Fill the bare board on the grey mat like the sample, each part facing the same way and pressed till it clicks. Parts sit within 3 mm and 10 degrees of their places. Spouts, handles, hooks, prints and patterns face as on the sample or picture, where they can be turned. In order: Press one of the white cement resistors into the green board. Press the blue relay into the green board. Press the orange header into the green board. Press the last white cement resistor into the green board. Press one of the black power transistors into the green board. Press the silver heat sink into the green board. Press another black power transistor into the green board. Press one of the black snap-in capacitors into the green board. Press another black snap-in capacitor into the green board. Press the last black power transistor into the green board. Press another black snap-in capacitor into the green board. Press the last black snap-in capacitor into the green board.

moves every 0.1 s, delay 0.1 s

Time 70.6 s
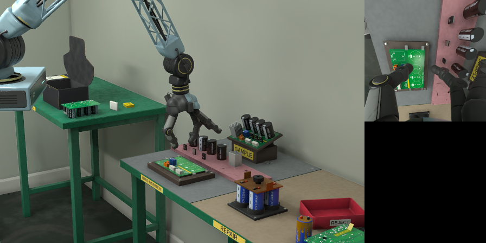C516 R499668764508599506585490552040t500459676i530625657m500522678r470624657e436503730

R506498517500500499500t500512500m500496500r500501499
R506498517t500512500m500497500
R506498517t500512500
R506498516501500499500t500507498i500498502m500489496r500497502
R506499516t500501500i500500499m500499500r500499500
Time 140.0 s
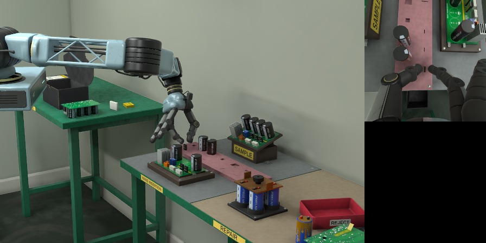C516 R499676798521587455414494449013t500481676i530623659m500517678r470624658e465587719

Rr500501499
hold
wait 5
R499503501
R499506501501500500500
R499508501
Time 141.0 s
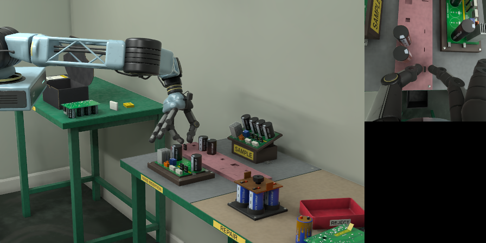C516 R499677798521587456414495449013t500481676i530623659m500517678r470625657e465588719

R500508500501499501500
R500507500
R500505500
R499503500
hold
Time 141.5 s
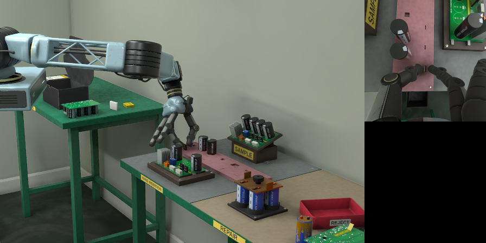C516 R499680798520588457415494448013t500481676i530623659m500517678r470625657e465589719

hold
R500500500t500502500i500502498m500499500
Rt500505500m500495500
hold
Rt500505500m500495500
Rt500505500m500495500
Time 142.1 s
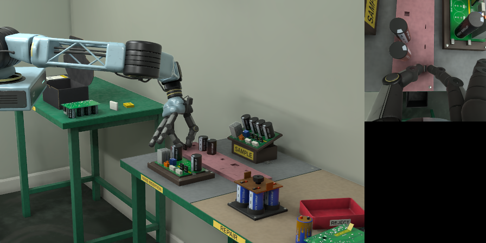C516 R499681799520588457415494448005t500485676i530622660m500513678r470625657e465589719

Rt500505500m500495500
Rt500502499i500502498m500496498r500499501
Rt500502498i500499501m500495497r500495504
Ri500497502r500494506
Rt500505499i500496503m500493498r500493506
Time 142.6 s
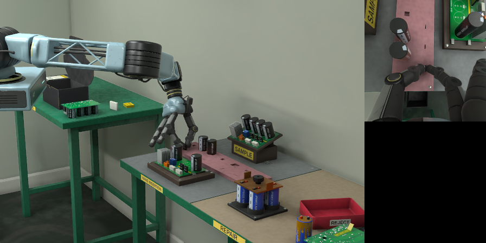C516 R499681799520588457415494448002t500486676i530620661m500511678r470622660e465589719

Rt500505499i500496503r500492506
Ri500494505
hold
Ri500496502r500496503
R500498500i500501499r500496503
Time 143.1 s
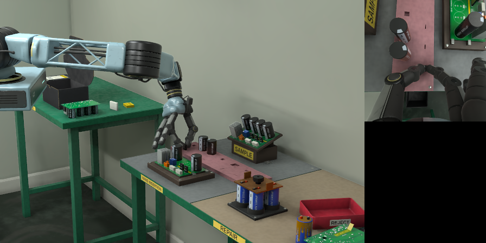C516 R499681799520588457415494448001t500487676i530614666m500511679r470612667e465589719

R500495500
R500492500r500499500
R500490499
R500489495r500499500
R499488490
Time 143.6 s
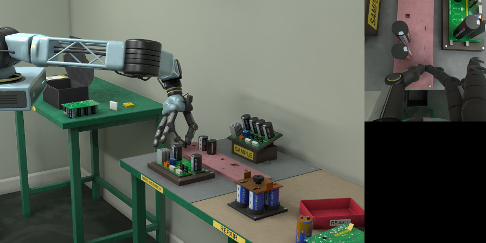C516 R499677798520588457415494448001t500487676i530611668m500511679r470609669e465586718

R498486482e497453494
R497483475e494452486
R497477465500501500500
R495478456501501501500
R496476451
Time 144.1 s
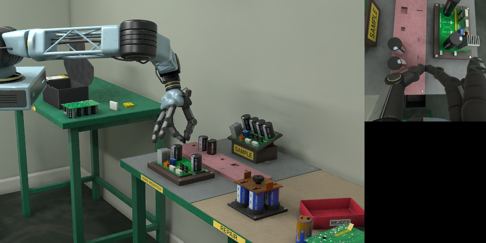C516 R498669786521588457414495449001t500487676i530611668m500511679r470608669e460569706

R494477450e477480453
R494479448e474482452
R495483446e472483454
R495489445e470484455
R494497447e470492457
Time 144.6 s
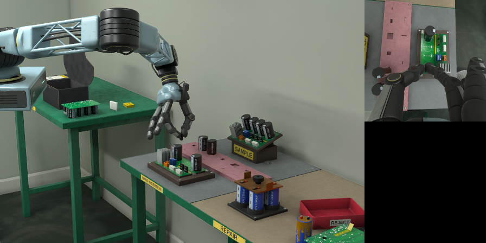C516 R495658759521588458415495448001t500487676i530611668m500511679r470608669e446560682

R495511455
R496524467
R498531482
R499530492
R499525498e504518500
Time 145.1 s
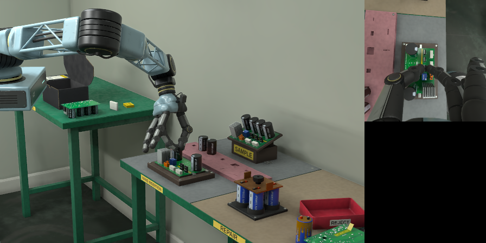C516 R493668741520588457414495448001t500487676i530611668m500511679r470608669e440564672

R500519500
R500511501
R500505501
hold
R500500500
